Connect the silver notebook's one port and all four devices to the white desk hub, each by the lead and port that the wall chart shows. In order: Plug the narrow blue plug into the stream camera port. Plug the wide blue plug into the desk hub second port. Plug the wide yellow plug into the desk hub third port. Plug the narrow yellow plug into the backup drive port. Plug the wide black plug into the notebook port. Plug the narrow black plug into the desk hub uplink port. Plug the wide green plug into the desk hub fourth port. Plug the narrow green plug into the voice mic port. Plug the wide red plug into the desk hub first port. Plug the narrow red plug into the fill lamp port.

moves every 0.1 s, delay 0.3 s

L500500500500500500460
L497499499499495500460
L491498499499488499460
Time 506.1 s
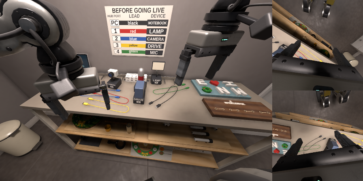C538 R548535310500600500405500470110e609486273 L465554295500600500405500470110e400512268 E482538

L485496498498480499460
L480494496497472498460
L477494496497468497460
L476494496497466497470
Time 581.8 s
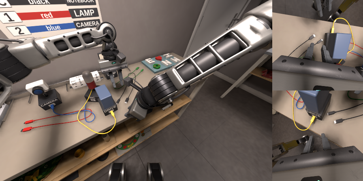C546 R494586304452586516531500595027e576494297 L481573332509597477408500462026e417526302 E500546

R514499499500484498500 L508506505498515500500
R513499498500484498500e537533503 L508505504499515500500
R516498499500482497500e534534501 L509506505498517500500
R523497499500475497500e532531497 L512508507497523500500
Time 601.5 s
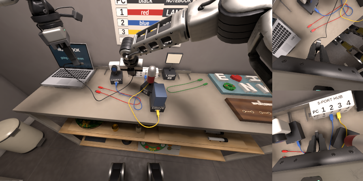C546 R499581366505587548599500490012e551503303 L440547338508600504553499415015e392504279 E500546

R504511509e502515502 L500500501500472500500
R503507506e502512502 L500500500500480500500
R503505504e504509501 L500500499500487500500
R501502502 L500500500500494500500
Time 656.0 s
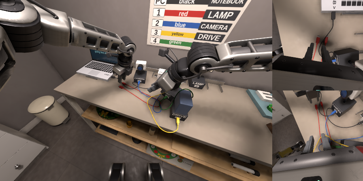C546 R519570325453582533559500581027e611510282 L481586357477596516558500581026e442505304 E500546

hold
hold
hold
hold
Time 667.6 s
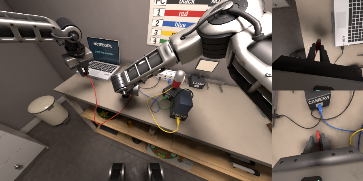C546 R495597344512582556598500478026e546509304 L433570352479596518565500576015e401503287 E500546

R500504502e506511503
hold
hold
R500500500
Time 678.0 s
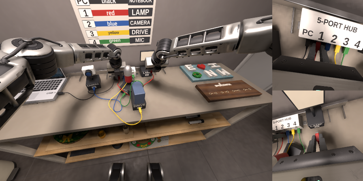C546 R526577372492582557599500515012e584508300 L473598379496596526599500514015e435525307 E500546

hold
hold
hold
L499499502
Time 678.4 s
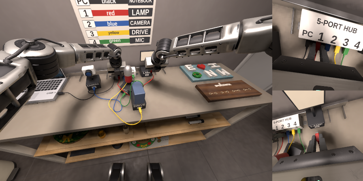C546 R526577372492582557599500515012e584508300 L473598380496597525599500514015e437526307 E500546

L500499498
R500500500 L500499497
hold
hold
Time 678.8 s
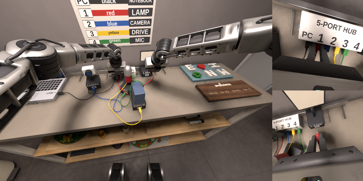C546 R525577372492582557599500515012e584508300 L472598380496596526599500514015e436526307 E500546

hold
R500506498 L500499498499500501511
R501513497 L500500499
R501517496 L500500499500500500500
R501517497 L500499500
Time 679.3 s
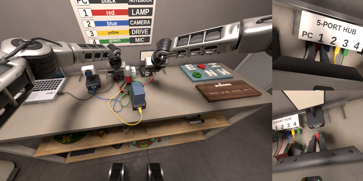C546 R526577372492582557599500515012e584508299 L472598379497596528599500514015e435525307 E500546

R501517497 L500489501
R501516497 L500476500
R500513497 L497465497
R500509498 L494460493e488472495
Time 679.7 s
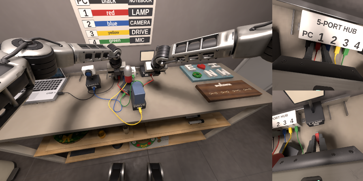C546 R526584371492582557599500515012e584511300 L472598379496596528599500514026e435525307 E500546

R500507498 L491457489501500500500e483470493
R500505499 L490456487501499500500
L489455486501499500500
R500500500 L488455484
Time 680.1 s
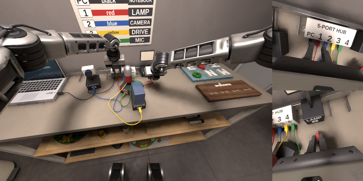C546 R526590370492582557599500515012e584514301 L471584378496596528599500514026e432517305 E500546

L486458478501500501500
R500500500 L484463471
L481472462501499500500
L479481455502499500500
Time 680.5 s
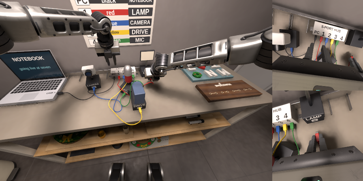C546 R526591370492582557599500515012e584515301 L466565372496595530599500514026e423505300 E500546

L478486451e462488467
L479489450501500500500
L479490450501500500500
L478490450501500501500
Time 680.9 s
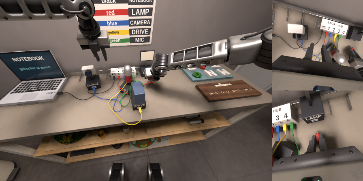C546 R526591370492582557599500515012e584515301 L459552357495594533599500515026e408497290 E500546

L479489452501500501500
L481490455
L485493464500500500500
L489495474500500500500e487505479
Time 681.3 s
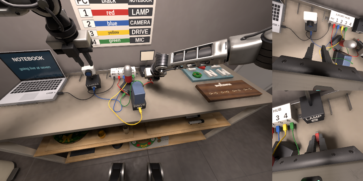C546 R526591370492582557599500515012e584515301 L449547335495593535599500515026e393496274 E500546

L493497483
L495498489
L497499493500500500500
L498499496
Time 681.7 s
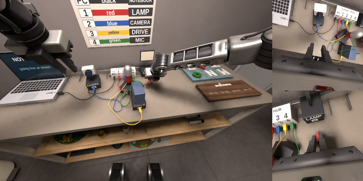C546 R526591370492582557599500515012e584515301 L442543319495593537599500515026e384499262 E500546

L499499498
hold
hold
R499504507
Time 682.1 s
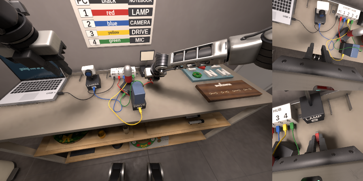C546 R526591370492582557599500515012e584515301 L441542316495593537599500515026e382501259 E500546

R497509514e488505505
R495512519499501500500
R496511520
R497508517
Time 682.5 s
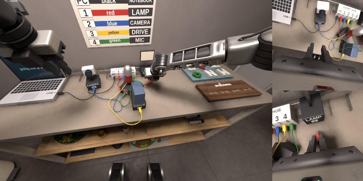C546 R526592372492582557599500515012e583515302 L441542316495593537599500515026e382501259 E500546

R498504513
R498501508501500500500
hold
hold
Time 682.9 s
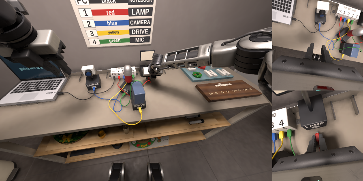C546 R524596379492582556599500514012e577520304 L441542316495593537599500515026e382501259 E500546

hold
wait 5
R500500504
R500500508500501500500
R499500509
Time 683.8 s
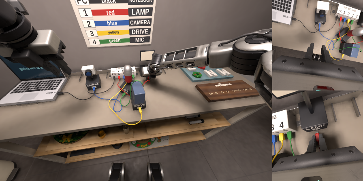C546 R524596381492582557599500514012e575521305 L441542316495593537599500515026e382501259 E500546

R498500508
R499499506
hold
hold
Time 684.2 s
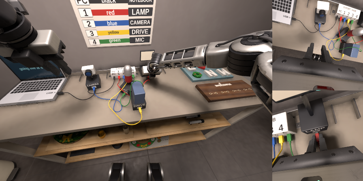C546 R524596383493582556599500513012e574522305 L441542316495593537599500515026e382501259 E500546

R499499508
R499499511
R499499510
hold
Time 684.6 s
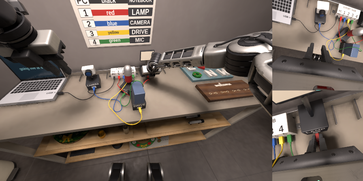C546 R523596384493583556599500513012e573522305 L441542316495593537599500515026e382501260 E500546

hold
R499499509
R499499511
hold
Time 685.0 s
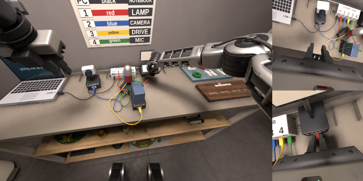C546 R523596385493583555599500513011e572523306 L441542316495593537599500515026e382501260 E500546

hold
R499499508
R500499505
R500499501
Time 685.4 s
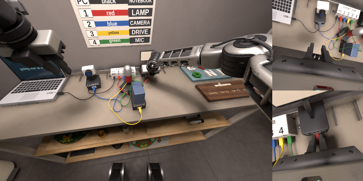C546 R523596386493584554599500513012e571524306 L441542316495593537599500515026e382501260 E500546

R501499499
R500499498
hold
hold
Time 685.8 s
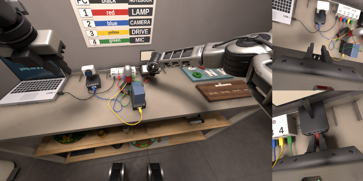C546 R523596385493582556599500513012e572523305 L441542316495593537599500515026e382501259 E500546

R500499499500500500515
hold
R500499500
R501499499
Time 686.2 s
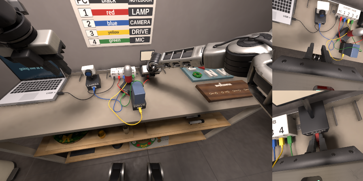C546 R523596385493582557599500513012e573523305 L441542316495593537599500515026e382501259 E500546

R502491492
R505480484
R512472475e524472490
R519469468
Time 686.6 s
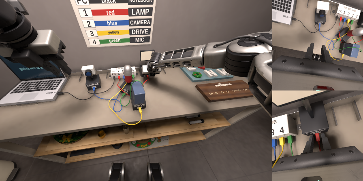C546 R523596384493582557599500513027e573522305 L441542316495593537599500515026e382501259 E500546

R526468464
R529468461
R531468460
R532468460e541481465
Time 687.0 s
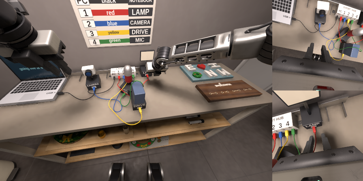C546 R529583373493582557599500513027e583512301 L441542316495593537599500515026e382501259 E500546

R532469460e538484462
R531469460e537489459
R531469460e536495456
R531469460
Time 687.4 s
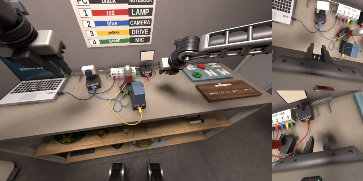C546 R543570355492581557599500513027e601503288 L441542316495593537599500515026e382501259 E500546

R531470461
R528472465
R522478472
R516485480
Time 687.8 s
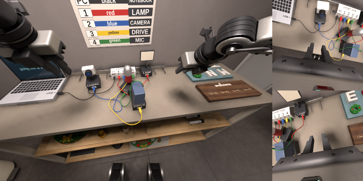C546 R556556338492582557599500513027e617501269 L441542316495593537599500515026e382501259 E500546

R508492490
hold
hold
hold
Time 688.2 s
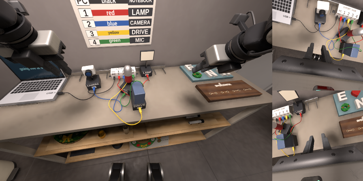C546 R564547327492582557599500513027e626506254 L441542316495593537599500515026e382501259 E500546

R501500500
hold
hold
hold
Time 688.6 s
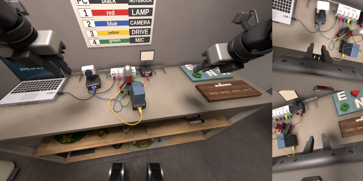C546 R564547327493582557599500513027e626507253 L441542316495593537599500515026e382501259 E500546

hold
hold
hold
hold
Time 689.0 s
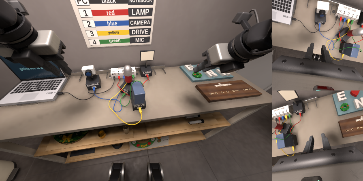C546 R565547327493582557599500513027e626507253 L441542316495593537599500515026e382501259 E500546

hold
hold
hold
hold
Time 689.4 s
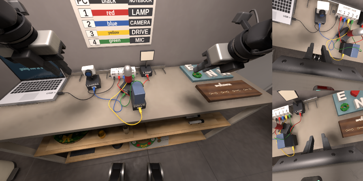C546 R565547327493582557599500513027e626507253 L441542316495593537599500515026e382501259 E500546

done
